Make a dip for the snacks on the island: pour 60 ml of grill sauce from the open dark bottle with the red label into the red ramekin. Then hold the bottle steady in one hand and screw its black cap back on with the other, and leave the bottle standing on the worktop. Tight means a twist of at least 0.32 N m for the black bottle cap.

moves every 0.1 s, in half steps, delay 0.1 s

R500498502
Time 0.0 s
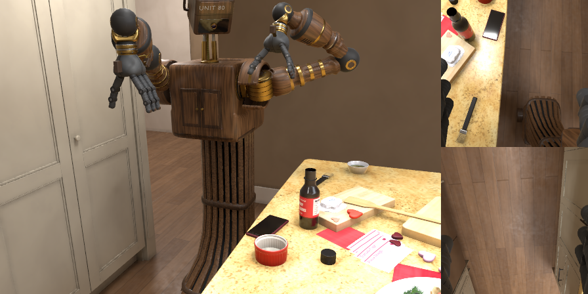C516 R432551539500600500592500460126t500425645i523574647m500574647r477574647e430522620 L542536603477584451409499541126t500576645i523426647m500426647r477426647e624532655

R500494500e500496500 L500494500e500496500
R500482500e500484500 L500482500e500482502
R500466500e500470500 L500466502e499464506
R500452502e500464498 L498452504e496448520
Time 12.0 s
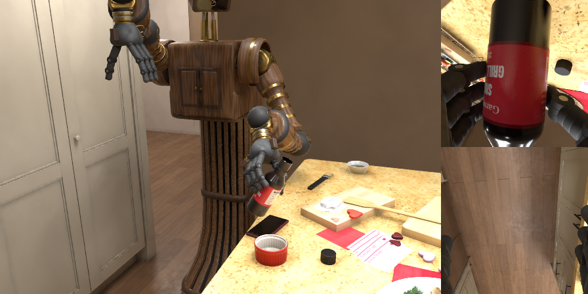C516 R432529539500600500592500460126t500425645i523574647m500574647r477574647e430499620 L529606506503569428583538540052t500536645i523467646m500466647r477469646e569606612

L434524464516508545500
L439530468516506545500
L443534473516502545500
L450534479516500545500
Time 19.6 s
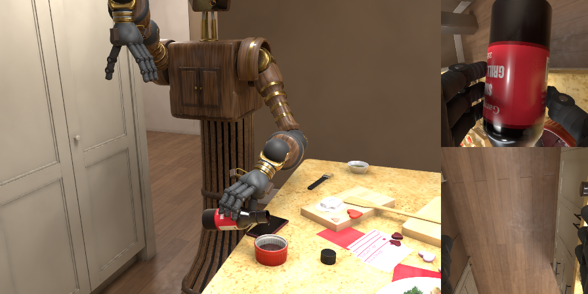C516 R432529539500600500592500460126t500425645i523574647m500574647r477574647e430500620 L506622494445564446541577549052t500536645i523467646m500466647r477470646e564603605

hold
hold
R498498504
L498498502
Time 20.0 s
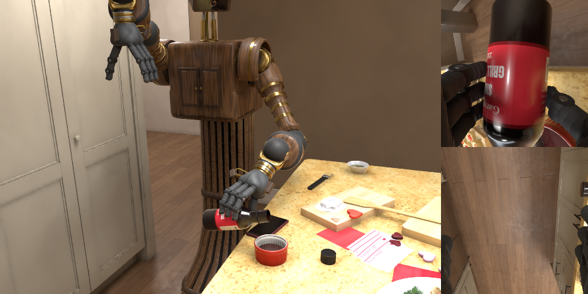C516 R432529539500600500592500460126t500425645i523574647m500574647r477574647e430500619 L506622494446564446541577549052t500536645i523467646m500466647r477470646e565603605

Re500498502
hold
hold
hold
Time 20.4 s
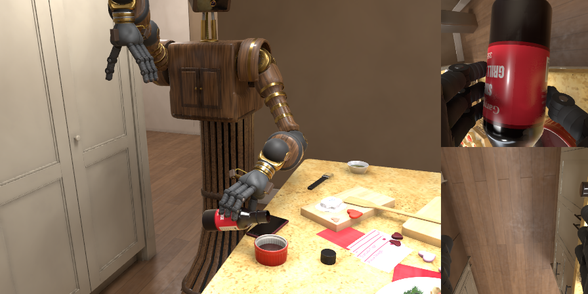C516 R432529539500600500592500460126t500425645i523574647m500574647r477574647e430500619 L506622494446564446541577549052t500536645i523467646m500466647r477470646e564604605

R486500495497498494500t500503500i500497500m500497500r500497500 L498492502498502498500
R467506487493498489500t500511500i500489500m500489500r500489500e467524491 L496488504495504494500
R437518472486500483500t500511500i500488500m500488500r500488500e446558483 L490486505489506489500
R414528464478504480500t500510499i500489499m500489499r500489499e432592478 L486486503484506483500
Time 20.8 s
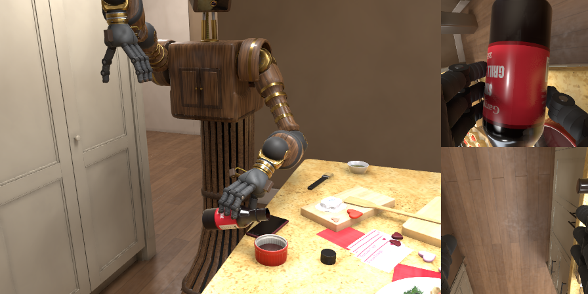C516 R427530536506600496592493461117t500431646i523566647m500566647r477566647e427502619 L505621494447564445544577546052t500536645i523467646m500466647r477470646e564604605

R402538461472510485500t500507499i500497499m500497499r500497499 L486486503482506482500
R406544461469516491500t500502500 L486486503480508482500
R412546458466524497500t500505502i500495501m500495501r500495501 L488482505480508482500
R416550458462530502500t500501500i500498500m500498500r500498500 L491482507480508482500
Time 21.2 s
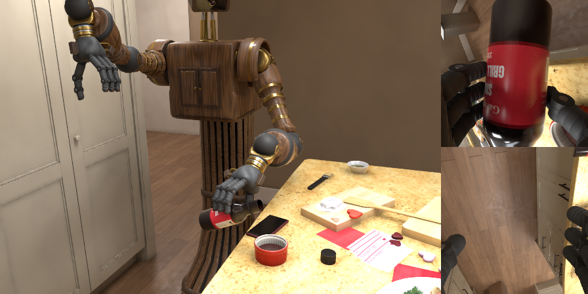C516 R407539526514596475586475456104t500438645i523560646m500560646r477560646e414523615 L502619494452563439558575533052t500536645i523467646m500466647r477470646e561606607

R416550458458534504500t500502500i500497500m500497500r500497500 L489482507480508480500
R414552456456536506500t500511501i500494501m500494501r500494501 L486480505480508480500
R416550458455536510500t500500499i500501500m500501500r500501500 L484480505480508482500
R422546461453534512500 L486480505480508482500
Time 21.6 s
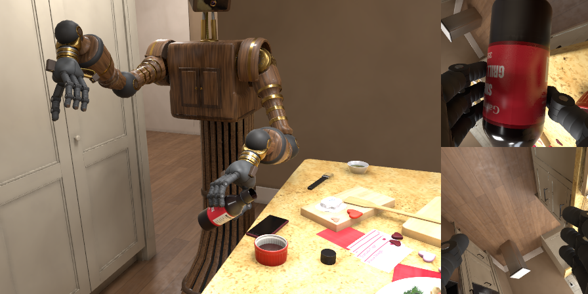C516 R388550515501583445574462445093t500444646i523555647m500555647r477555647e407546616 L500615495458561432570569518052t500536645i523467646m500466647r477469646e557608609

R433542466451530515500 L488478505480508482500
R441540469449528517500 L489476507480508480500
R447540471448524521500 L487476509480508480500
R451542474448518527500 L485476509480508482500
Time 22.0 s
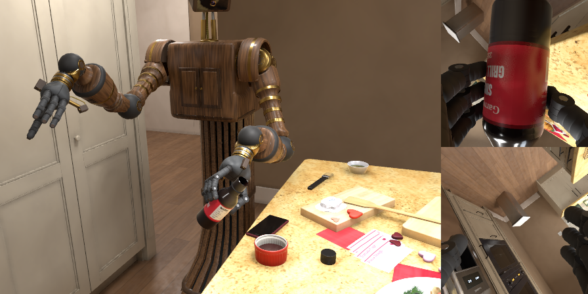C516 R373559507479557421566449445099t500441645i523558647m500558647r477558647e408568622 L497611496463556426581559504052t500536645i523467646m500466647r477469646e553610611

R464546479451512531500 L485478507482508482500
R476550484453506535500 L483478508482508482500
R491554491457502538500 L483478510482510482500
R504558498462498542500 L481480512482510482500
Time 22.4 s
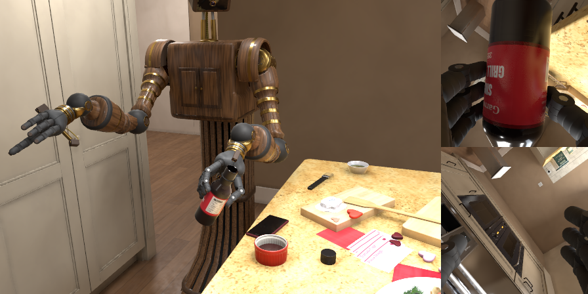C516 R365569502464520409575448459100t500440645i523558647m500558647r477558647e412585631 L493607497465551421588546491052t500536645i523467646m500466647r477469646e548612613

R512550503471496537500 L483482510487508485500
R513534507480496526500 L487486507491508491500
R513522507486496519500 L490490505493506495500
R515522507489496515500 L490494505493504495500
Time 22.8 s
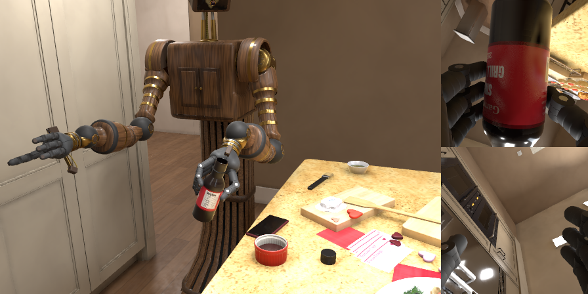C516 R367577503464493407586460470100t500440645i523558647m500558647r477558647e415594637 L490604499465547419592535481052t500536645i523467646m500466647r477469646e544614615

R513522507489496515500 L490492505493504495500
R511522507490496517500 L491492507495506494500
R523528514484492524500 L483490510493510491500
R548540524477482534500 L469488513489514487500
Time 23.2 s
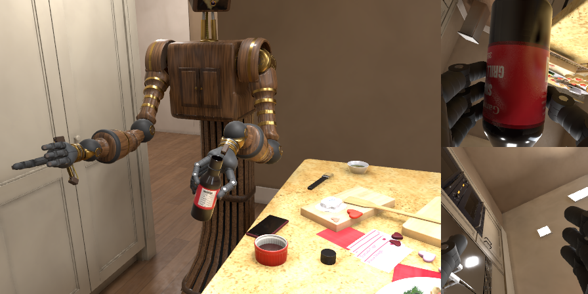C516 R370582504469481407592469475100t500440645i523558647m500558647r477558647e415596640 L488603499464545418592530476052t500536645i523467646m500466647r477469646e543615616

R569544534474472541500 L457490514487520487500
R582536539473464539500 L449492515489522487500
R594528537479456534500 L445494517491522489500
R602522537485450530500 L445494517491524491500
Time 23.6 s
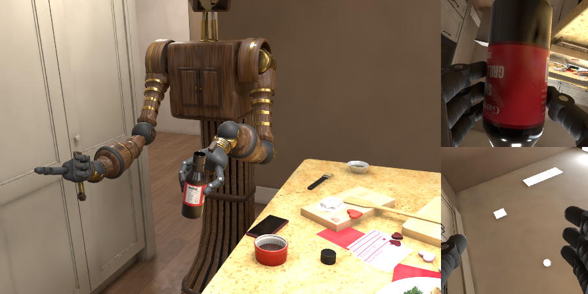C516 R386590512498459409600493500100t500440645i523558647m500558647r477558647e415601645 L478602502457543420590518461052t500536645i523467646m500466647r477469646e537616618

R604518534494448527500 L447494517493524491500
R601520533502446524500 L450492519493522491500
R595522531512446521500 L448488519493520491500
R589526532522446520500 L448484519491520491500
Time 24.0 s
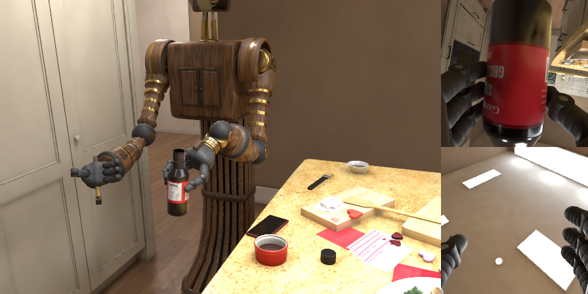C516 R409596519539460417592511538100t500440645i523558647m500558647r477558647e414603647 L466601506447542426583509445052t500536645i523467646m500466647r477469646e529615618

R579530529532452519500 L448480521491520489500
R569534524538460519500 L450480523493520489500
R556530519540468518500 L456478522495520492500
R541526512540478518500 L462482520498518498500
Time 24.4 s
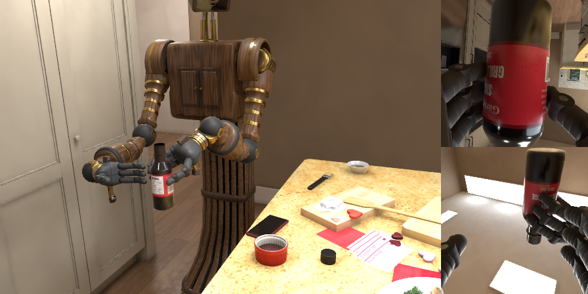C516 R426604525569486429573509568100t500440645i523558647m500558647r477558647e415603648 L454597510440542432574499433052t500536645i523467646m500466647r477469646e520614618

R524520502534490515500 L467490513502516502500
R514512495523496510500 L476494506502510504500
R508504495511498505500 L488496503502506502500
hold
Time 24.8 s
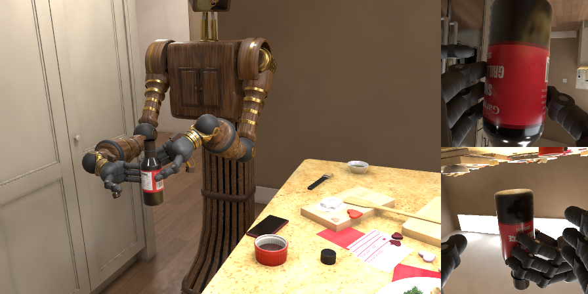C516 R431608525574508433567500574100t500440645i523558647m500558647r477558647e416602646 L448596512433542439568500426052t500536645i523467646m500466647r477469646e517612617

L502496504
hold
R502498500 L504498502
hold
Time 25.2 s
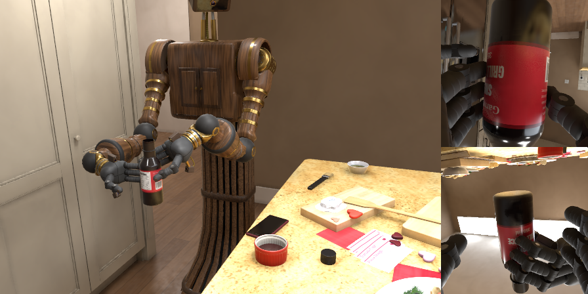C516 R431608526574508434567500575100t500440645i523558647m500558647r477558647e416602645 L448596512433543440567500426052t500536645i523467646m500466647r477469646e516612616

R504498498t500506500i500495500m500495500r500495500
R513498493t500513500i500488500m500488500r500488500 L500496502
R524500482i500488500m500488500r500488500
R535502471i500488500m500488500r500488500
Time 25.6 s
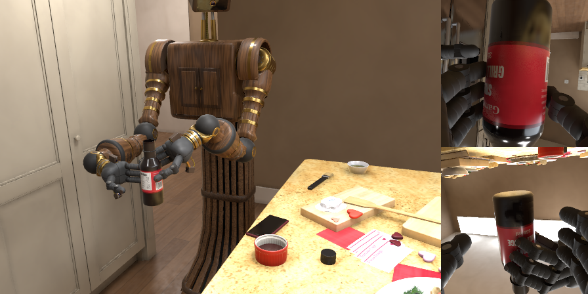C516 R433609524574508434567500575085t500447645i523550647m500550647r477550647e417601644 L448596512433543440567500426052t500536645i523467646m500466647r477469646e517612616

R545504462502500500500t500505500i500495500m500495500r500495500
R548504459t500504500i500496500m500496500r500496500
R545502462t500499500i500499500m500499500r500499500
R532502475500500502500t500503500i500495500m500495500r500495500
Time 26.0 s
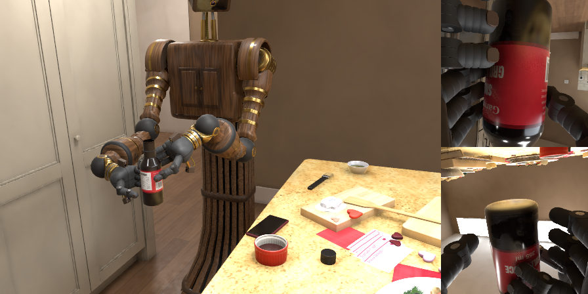C516 R443610516575508434566499575072t500453645i523543647m500543647r477543647e420595638 L448596512433543439567500426052t500536645i523467646m500466647r477469646e517612616

R519500486t500502500i500499500m500499500r500499500 L500496504
R508498495t500504500i500499500m500499500r500499500
R502498500t500508500i500496500m500496500r500496500
Rt500515498i500492499m500492499r500492499
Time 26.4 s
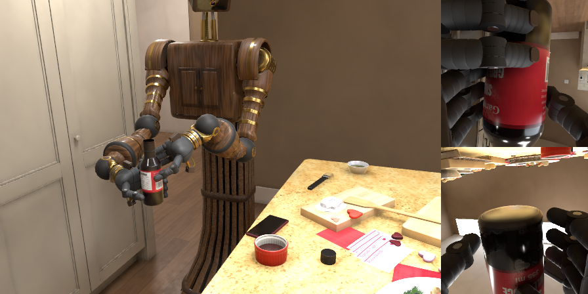C516 R447610512575509434566500575067t500455645i523540647m500540647r477540647e422591634 L448596512433543439567500426052t500536645i523467646m500466647r477469646e517612616

Rt500503500i500498500m500498500r500498500
Rt500510498i500494499m500494499r500494499
Rt500518497i500490499m500490499r500491499
Rt500524494i500487498m500487498r500487498
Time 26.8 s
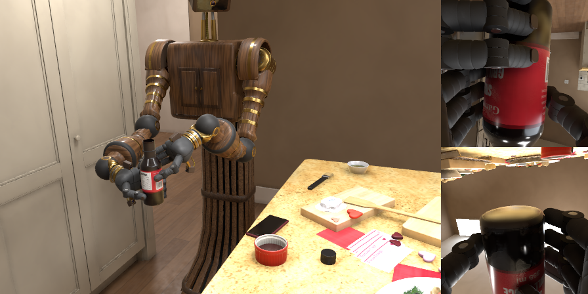C516 R447610512574509434566500575055t500463644i523536646m500535646r477535646e422591634 L448596512433543440567500426052t500536645i523467646m500466647r477469646e517612616

hold
R500496504t500525494i500485498m500485498r500486498
hold
hold
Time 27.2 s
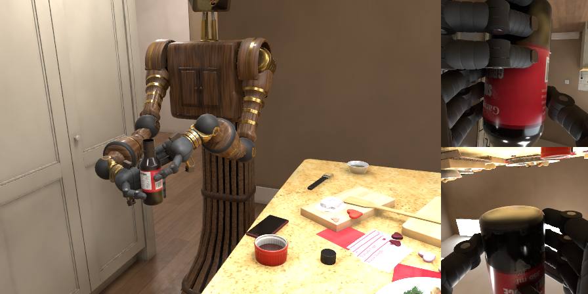C516 R446610513574509434566500575052t500464644i523534646m500534646r477533646e422591634 L448596513433543440567500426052t500536645i523467646m500466647r477469646e517612616

Rt500525493 Lt500475493m500515497
L502500500t500488498i500507499m500507499r500506499
L502498500t500501500i500500501m500500501r500499500
R500498502 Lt500502500i500499500m500498500r500498500
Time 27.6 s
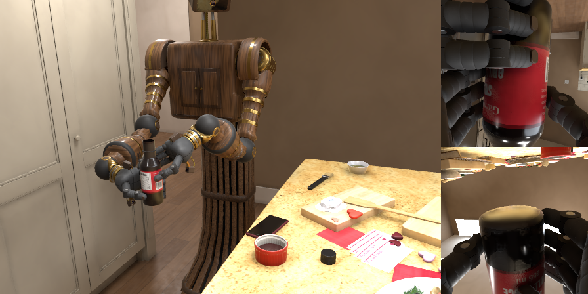C516 R447610512575509434566500575052t500464645i523534647m500533647r477533646e422591634 L448596512433543440567501426053t500536645i523466646m500465647r477469646e517612616

L500498502t500503500i500498500m500498500r500497500
L498498502t500503500i500497500m500497500r500497500
Lt500507500i500493500m500493500r500491500
Lt500505500i500493500m500494500
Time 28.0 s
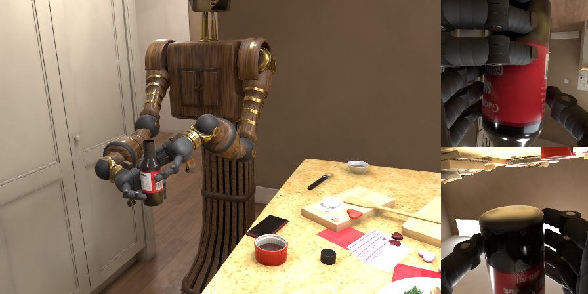C516 R447610512575509434566500575052t500464644i523534647m500533647r477533647e422591634 L448596512433543439567500426059t500539645i523463647m500462647r477466646e517612616

Lt500504500i500495500
Li500498500r500497500
hold
L507496507t500505500i500496500m500496500r500494500
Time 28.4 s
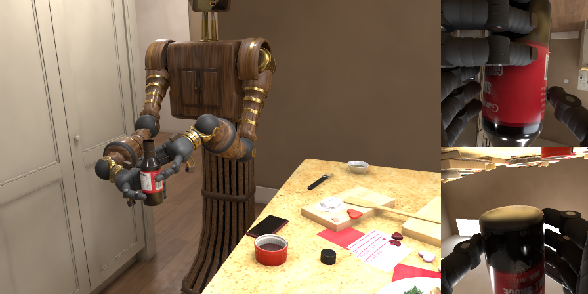C516 R447610512574509434566500575052t500464644i523534647m500533647r477533647e422591634 L448596512433543439567500426069t500544645i523457647m500457647r477458646e517612616

L513492515r500495500
L527482526
L542472536i500498500
L560476537504496500500
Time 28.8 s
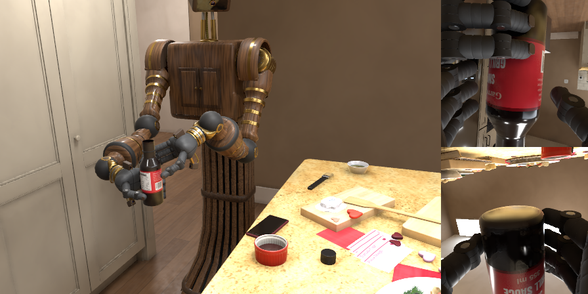C516 R446610512574509434566500575052t500464644i523534647m500533647r477533647e422591634 L452593516433543439567500426076t500548645i523454647m500454647r477454647e519614618

L573490527514490501500
L588504514524482498500
L603516502530476495500
L608524492533470493500
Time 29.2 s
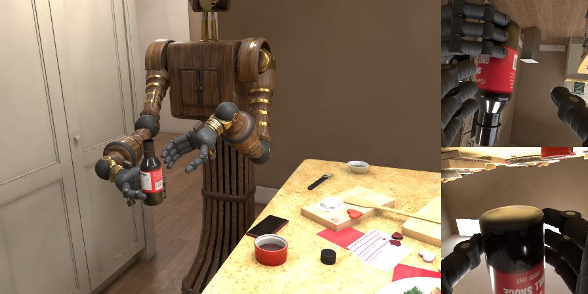C516 R447610512574509434566500575052t500464644i523534647m500533647r477533647e422591634 L469592521439551439574508434077t500548645i523453647m500454647r477454647e533615617

L607526482535468489500t500499500i500501500r500501500
L604526470533468485500t500495500i500505500m500504500r500505500
L601528458531468483500
L596526451529466485500i500505500m500504500r500505500
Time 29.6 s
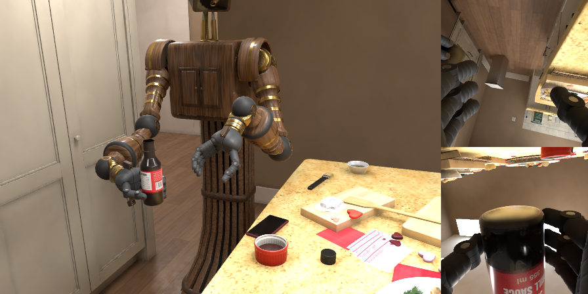C516 R447610512574509434566500575052t500464644i523534647m500533647r477533647e422591634 L493599516459570442589516456073t500546645i523456647m500455647r477456646e551610610

L593526445527466485500t500496500i500504500m500504500r500504500
L593524439527468485500i500502500m500502500r500502500
L591524437527468487500t500489499i500505499m500505499r500505499
L591524439525468490500t500497500i500502500m500502500r500502500
